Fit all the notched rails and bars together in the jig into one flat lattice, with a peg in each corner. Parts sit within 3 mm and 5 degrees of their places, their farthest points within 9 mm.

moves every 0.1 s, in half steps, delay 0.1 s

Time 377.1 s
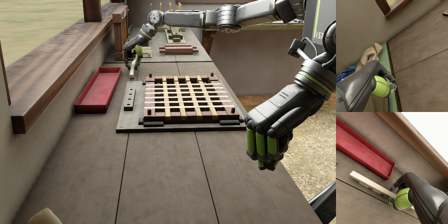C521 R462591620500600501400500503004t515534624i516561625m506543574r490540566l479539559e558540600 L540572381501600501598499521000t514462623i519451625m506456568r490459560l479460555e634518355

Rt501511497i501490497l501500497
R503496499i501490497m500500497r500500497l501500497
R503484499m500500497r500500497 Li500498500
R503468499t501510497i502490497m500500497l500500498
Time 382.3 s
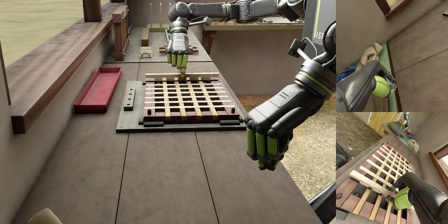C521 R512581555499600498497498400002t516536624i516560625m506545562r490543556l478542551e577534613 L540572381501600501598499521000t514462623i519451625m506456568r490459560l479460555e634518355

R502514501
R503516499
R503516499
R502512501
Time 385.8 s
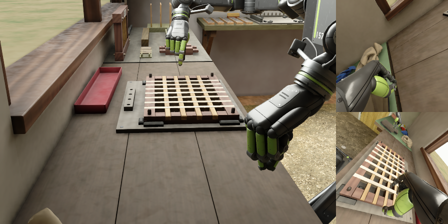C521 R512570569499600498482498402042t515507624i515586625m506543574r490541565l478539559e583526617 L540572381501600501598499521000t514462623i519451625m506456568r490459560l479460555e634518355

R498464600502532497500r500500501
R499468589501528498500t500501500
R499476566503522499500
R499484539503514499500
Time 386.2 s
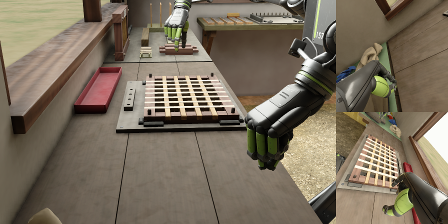C521 R511563589500600499461500408040t515509624i515584625m506543574r490541566l478539559e590515619 L540572381501600501598499521000t514462623i519451625m506456568r490459560l479460555e634518355

R498492518
R500496504
hold
hold
hold
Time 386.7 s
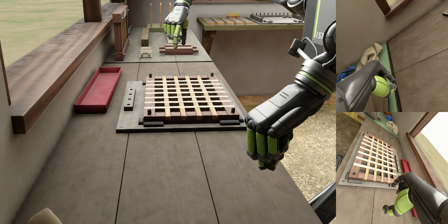C521 R511562593501600500457501410040t515509624i515584625m506543574r490541566l478539559e592513619 L540572381501600501598499521000t514462623i519451625m506456568r490459560l479460555e634518355

hold
R501500498
hold
Li500498500
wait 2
Lt500503501i500494501r500500501l500500501
Lt500519503i498472504m500500502r500500502l500500502
Lt498542502i499451501m500500505r500501505l501502503
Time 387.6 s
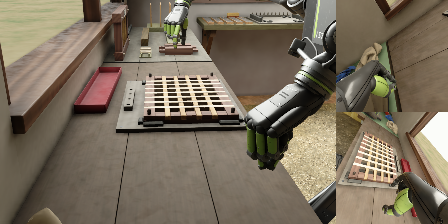C521 R511562593501600500457501410040t515509624i515584625m506543574r490541566l478539559e592513619 L540572381501600501598499521000t514462623i519451625m506456568r490459560l479460555e634518355

Lt501548498i498450498m500500506r500501505l501501503
Li499468496m500500504r500501503
Lt502517496i498481495l500500502
hold
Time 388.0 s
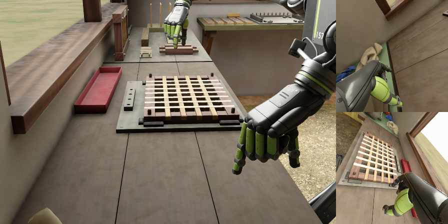C521 R511562593501600500457501410040t515509624i515584625m506543574r490541566l478539559e592513619 L540572381501600501598499521065t514509624i517401626m506456574r490460566l479461558e634518355

Lt500501500
Li500499499
hold
Lt501499501
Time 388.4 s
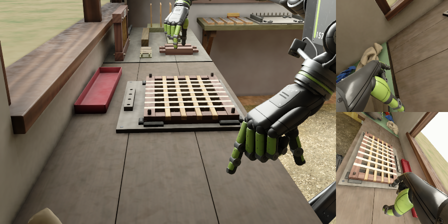C521 R511562593501600500457501410040t515509624i515584625m506543574r490541566l478539559e592513619 L540572381501600501598499521074t514514622i516394624m506456574r490460566l479461560e634518355

hold
hold
Lt500499500i499497499
hold
hold
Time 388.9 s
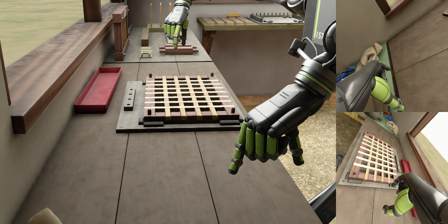C521 R511562593501600500457501410040t515509624i515584625m506543574r490541566l478539559e592513619 L540572381501600501598499521071t515512623i515397625m506456574r490460566l479461560e634518355

hold
hold
hold
hold
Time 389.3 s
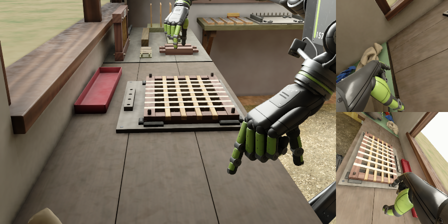C521 R511562593501600500457501410040t515509624i515584625m506543574r490541566l478539559e592513619 L540572381501600501598499521072t515512623i515395624m506456574r490460566l479461560e634518355

hold
hold
hold
hold
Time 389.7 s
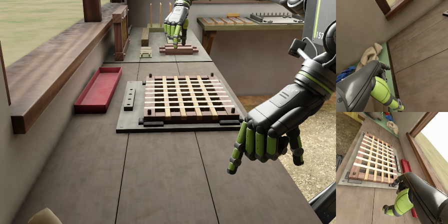C521 R511562593501600500457501410040t515509624i515584625m506543574r490541566l478539559e592513619 L540572381501600501598499521072t515512623i515395624m506456574r490460566l479461560e634518355

done
